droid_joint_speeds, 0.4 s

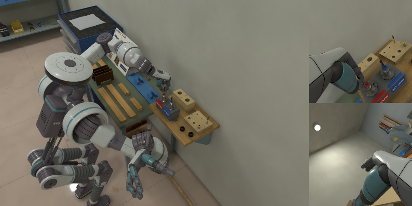R joints 77 32 61 139 -54 -59 68, 109 -775 450, 2 -99 16, -97 2 23, 119, tips 21 -14 152, 30 130 154, 6 130 154. L joints 138 19 -84 112 65 -82 74, 669 -178 173, 7 -3 -100, -93 36 -7, 0, tips 22 -47 153, 25 -69 155, 8 -56 78. Torso joints 279. Camera -142 -1095 1217, 45 57 -69, 78 -63 -1

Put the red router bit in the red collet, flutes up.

[0.01, 0.02, -0.01, 0.00, 0.00, -0.01, -0.01, 0.00, 0.000, 0.000, 0.000, 0.000, 0.000, 0.000, 0.000, 0.000, 0.000, 0.01, 0.01, -0.04, 0.02, -0.02, 0.03, 0.03, 1.00, 0.000, 0.000, 0.000, 0.000, 0.000, 0.000, 0.000, 0.000, 0.000, -0.006]
